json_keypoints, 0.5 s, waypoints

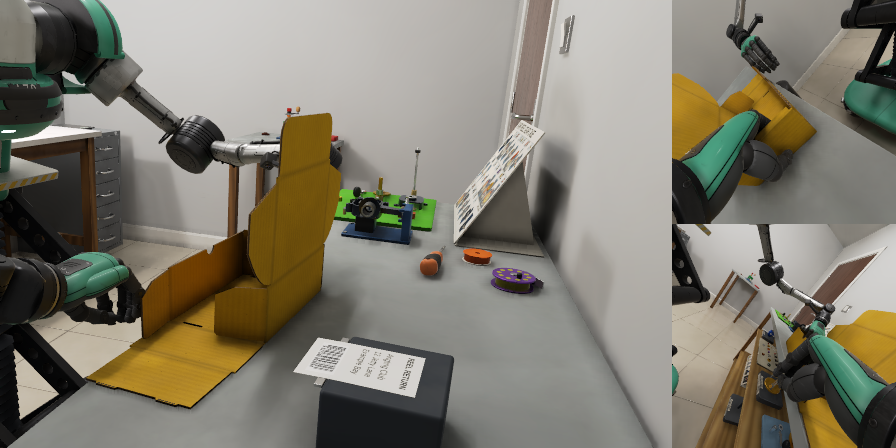R 395 -171 22, 5 54 -84, 6 84 54, 0, tips 13 44 121, 23 51 126, 3 51 126, -13 51 122, -27 53 109. L 526 90 22, 1 -5 -100, 27 96 -4, 2, tips 18 -43 120, 20 -61 124, 5 -59 123, -13 -57 120, -28 -61 109. Base. Camera 818 -753 344, -21 94 -26, 97 24 8
{"right": {"points": [388.3, -236.1, 122.9, 394.3, -179.5, 16.9, 395.5, -162.7, 27.8], "thumb": [12.9, 44.4, 121.4], "index": [23.1, 50.7, 125.9], "middle": [3.2, 51.5, 125.8], "ring": [-12.5, 51.0, 121.6], "little": [-27.2, 52.9, 109.3]}, "left": {"points": [524.6, 96.0, 141.6, 528.8, 101.1, 21.2, 522.9, 79.6, 22.2], "thumb": [17.6, -42.7, 119.6], "index": [19.7, -60.9, 124.3], "middle": [4.6, -59.0, 122.9], "ring": [-12.7, -56.6, 120.4], "little": [-27.6, -61.4, 109.2]}, "base": [0.0, 0.0, 0.000]}

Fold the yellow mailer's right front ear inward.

{"right": {"points": [461.9, -230.1, 122.4, 467.5, -173.3, 16.4, 468.8, -156.5, 27.3], "thumb": [13.8, 43.5, 121.4], "index": [22.1, 50.7, 125.9], "middle": [3.1, 50.9, 125.6], "ring": [-12.5, 52.0, 121.6], "little": [-27.3, 53.9, 109.3]}, "left": {"points": [524.4, 95.2, 126.3, 527.0, 100.4, 6.1, 521.7, 81.1, 6.8], "thumb": [18.9, -65.3, 108.6], "index": [19.8, -44.2, 118.2], "middle": [4.7, -54.3, 121.3], "ring": [-12.5, -55.3, 120.0], "little": [-27.6, -61.6, 109.2]}}
